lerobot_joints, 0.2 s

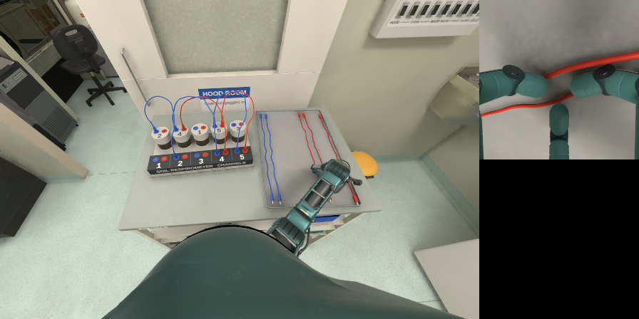R joints 53 28 79 -2 -56 -157, 450 -437 872, 32 -5 -95, -33 93 -16, 24, tips 0 -20 137, 17 10 137, -18 10 137. Torso joints 686. Base. Head -8 54. Camera 102 -11 1570, 58 -8 -81, -14 -99 0
{"j1.pos": 52.8, "j2.pos": 28.0, "j3.pos": 79.3, "j4.pos": -1.5, "j5.pos": -55.9, "j6.pos": -156.9, "grip.pos": 16, "thumb_x.pos": 0.0, "thumb_y.pos": -20.1, "thumb_z.pos": 136.5, "index_x.pos": 17.3, "index_y.pos": 10.0, "index_z.pos": 136.8, "middle_x.pos": -18.1, "middle_y.pos": 10.5, "middle_z.pos": 136.9, "t1.pos": 685.5, "forward.pos": 0.0, "left.pos": 0.0, "turn_left.pos": 0.0, "pan.pos": -8.2, "tilt.pos": 54.4}

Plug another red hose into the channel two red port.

{"j1.pos": 51.8, "j2.pos": 25.8, "j3.pos": 82.9, "j4.pos": -2.5, "j5.pos": -57.1, "j6.pos": -155.9, "grip.pos": 17, "thumb_x.pos": 0.0, "thumb_y.pos": -21.0, "thumb_z.pos": 136.5, "index_x.pos": 16.8, "index_y.pos": 9.3, "index_z.pos": 136.5, "middle_x.pos": -18.4, "middle_y.pos": 10.8, "middle_z.pos": 136.6, "t1.pos": 685.5, "forward.pos": 0.0, "left.pos": 0.0, "turn_left.pos": 0.0, "pan.pos": -8.2, "tilt.pos": 54.4}
